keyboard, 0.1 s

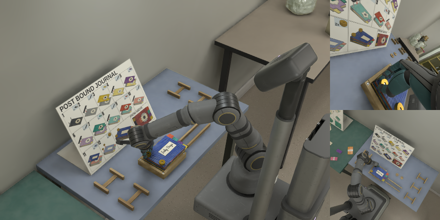R -30 1205 1168, 0 100 0, 36 0 93, 11, tips 10 27 103, 17 47 104, 5 55 105. Base. Camera 1264, 2 64 76, 100 -4 0

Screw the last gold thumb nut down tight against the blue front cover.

> x11
